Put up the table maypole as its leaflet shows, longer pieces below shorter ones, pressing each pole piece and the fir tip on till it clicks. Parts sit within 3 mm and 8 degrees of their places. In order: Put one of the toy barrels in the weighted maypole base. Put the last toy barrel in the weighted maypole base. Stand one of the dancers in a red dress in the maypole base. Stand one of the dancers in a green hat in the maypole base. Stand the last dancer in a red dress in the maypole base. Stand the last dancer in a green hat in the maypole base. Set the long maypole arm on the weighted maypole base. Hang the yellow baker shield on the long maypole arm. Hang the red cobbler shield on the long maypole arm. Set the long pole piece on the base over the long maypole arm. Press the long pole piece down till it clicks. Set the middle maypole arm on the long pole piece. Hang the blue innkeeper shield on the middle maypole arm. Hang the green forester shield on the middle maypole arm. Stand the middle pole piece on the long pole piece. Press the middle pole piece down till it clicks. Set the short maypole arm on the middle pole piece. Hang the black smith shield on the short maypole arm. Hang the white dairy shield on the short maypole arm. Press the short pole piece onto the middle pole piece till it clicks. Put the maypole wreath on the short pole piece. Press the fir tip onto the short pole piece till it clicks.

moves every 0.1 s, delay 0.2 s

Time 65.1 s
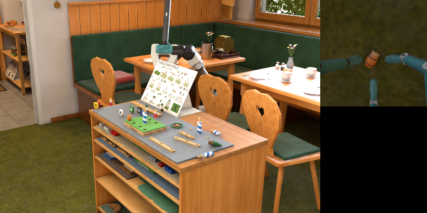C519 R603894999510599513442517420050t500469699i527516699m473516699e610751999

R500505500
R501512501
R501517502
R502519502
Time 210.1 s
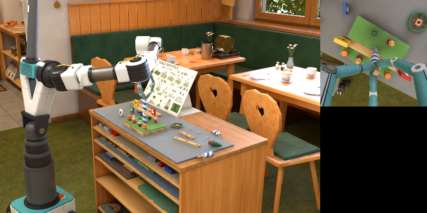C519 R476670792501600500556499417007t500496698i512506700m488506700e472610704

hold
R498499500i483493493m524487489
Rt500511496i484498494m518493492
Rt500509497i484495494m518494493
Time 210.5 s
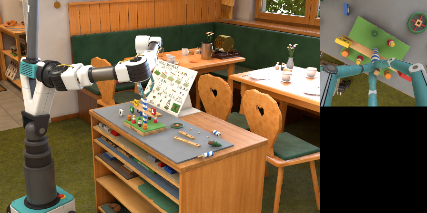C519 R475669792501600500556500417000t500499697i506499697m493500698e472610704

hold
R499499500500500500500t500509497m518493492
Ri482495493
hold
Rt500509496m518494492
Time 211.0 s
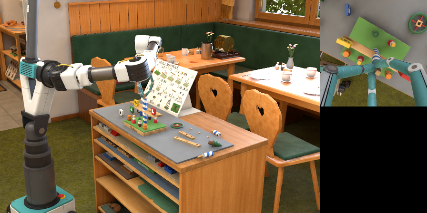C519 R475669792501600501556500417000t500500697i508500698m493500699e472610704

Ri483495493
R499499500t500508496
Ri483496493m517494492
Ri484496493
Rt500507496m517495492
R499499499t500505497i486497494m515496493
R500499498t500493500i497504498m503503497
R500498497t500477503i513513502m488512501
Rt500470504i520517503m481516503
Rt500478503m481515503
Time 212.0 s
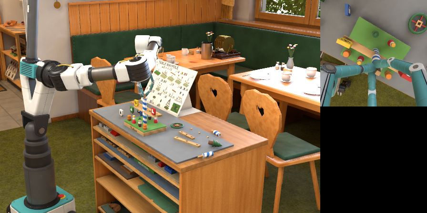C519 R475669792501600501556500417008t500491696i510504697m490504697e472610704

Rt500492501i509505501m491505501
R498499500i501500500
Rt500501500m502498500
hold
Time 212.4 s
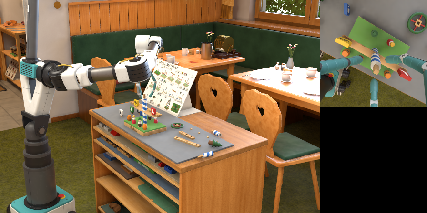C519 R475668792501600501556500417048t500470699i527516700m474516700e471610704

Rt500501500i499499500
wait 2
R498495500t500501500i498499499m501499499
R498486500
R502476497500502500500
R509468490500507500500
R520470479500513500500
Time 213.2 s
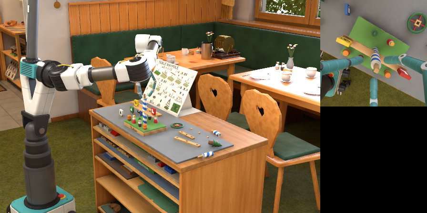C519 R476665792501600500556500417044t500472699i524514699m476514699e471609704

R534484465500520500500
R545499454500526500500
R550512448500529500500
R552519447500531500500e487517465
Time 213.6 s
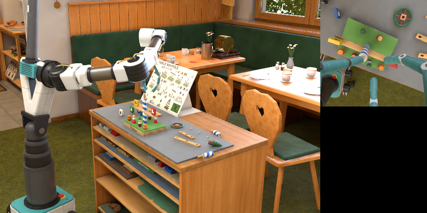C519 R485659782501600501539500408044t500472699i524514699m476514699e469610697

R551524447500531500500e487516468
R551528448499531500500e489515472
R549532449499531500500e489515476
R548536451499531499500
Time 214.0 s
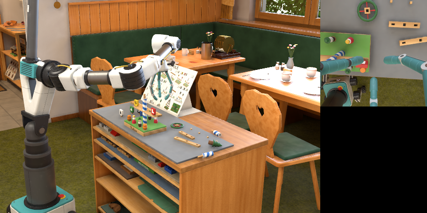C519 R503667765500600501505501400044t500472699i524514699m476514699e466615686

R546540453500531499500
R543544455500531499500
R540550458500531499500
R535554463500530499500
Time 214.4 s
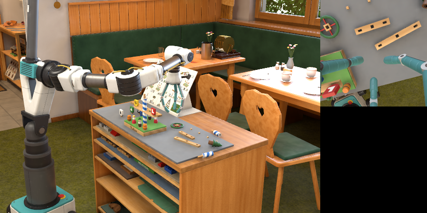C519 R519680750500600501470500405044t500472699i524514699m476514699e463620680

R528557470499529499500
R520554479500525499500
R511546488500519499500
R504533494500513499500
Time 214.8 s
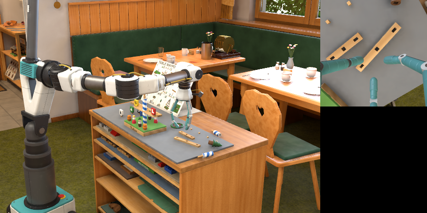C519 R529698739500600500441500420044t500472699i524514699m476514699e462623679

R500518498
hold
R498501500500501500500
hold
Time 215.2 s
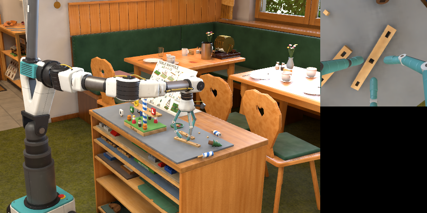C519 R531707738500600500432500427044t500472699i524514699m476514699e462625679

R499499500
hold
hold
R498503500
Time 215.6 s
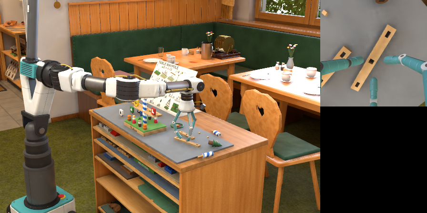C519 R531707738500600500432500427044t500472699i524514699m476514699e462625679

R499509499
R499513499
R499514500
R498509500
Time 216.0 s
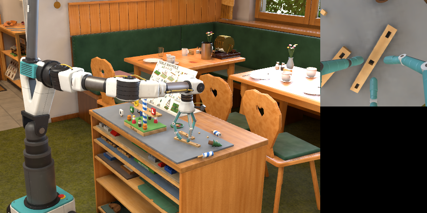C519 R531710737500600500432500427044t500472699i524514699m476514699e462625680

R498505500
hold
hold
hold
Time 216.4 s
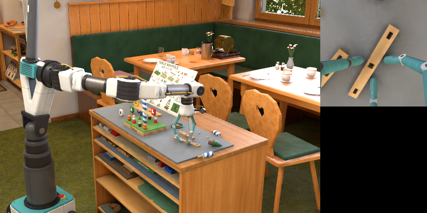C519 R531713737500600500432500427044t500472699i524514699m476514699e463626680

hold
hold
hold
R499498499
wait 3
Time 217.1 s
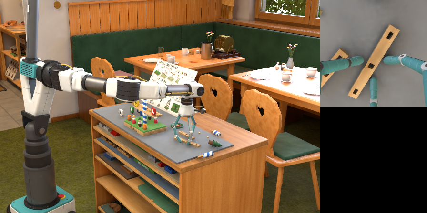C519 R531713737500600500432500427044t500472699i524514699m476514699e463626680

Rt500501500i499499500m501499500
Rt500507500i495496500m506497500
Rt500502500i500499500m501500500
Rt500505499i494497499m506496499
Rt500503500i498499500m502498500
